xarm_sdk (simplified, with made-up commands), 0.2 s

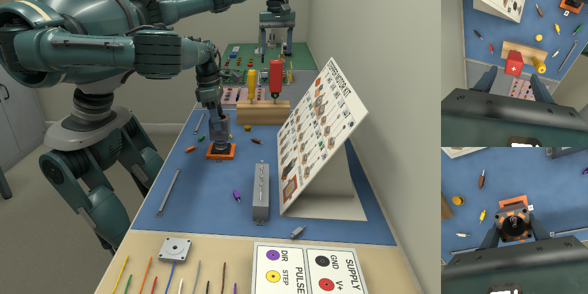R 343 95 106, 17 3 -99, 26 -97 1, 57. L 439 375 263, 1 0 -100, -95 -30 -1, 70. Base. Camera 713 -721 516, -36 80 -48, 92 39 -5
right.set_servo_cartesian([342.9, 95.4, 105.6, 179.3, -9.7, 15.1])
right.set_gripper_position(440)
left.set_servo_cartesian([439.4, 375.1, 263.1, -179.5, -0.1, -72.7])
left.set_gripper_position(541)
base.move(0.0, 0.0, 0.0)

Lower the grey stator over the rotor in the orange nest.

right.set_servo_cartesian([342.4, 95.1, 85.4, 179.2, -9.7, 15.1])
right.set_gripper_position(366)
left.set_servo_cartesian([439.1, 375.1, 263.3, -179.5, -0.1, -72.7])
